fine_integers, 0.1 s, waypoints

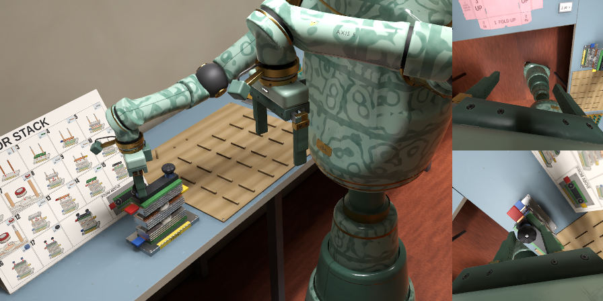R 550 -240 181, -2 -1 -100, -18 -98 1, 50. L 427 255 526, 0 0 -100, 0 -100 0, 110. Base. Camera 879 987 1068, -36 -76 -54, -88 47 -8
54968,-24041,18061,31202,-2833,-303,4981,42698,25470,52649,31402,19,-58,11000,0,0,0

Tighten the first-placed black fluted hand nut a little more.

54038,-23408,21928,31169,-2718,-251,5281,42664,25453,52589,31416,15,-13,11000,18,5,4
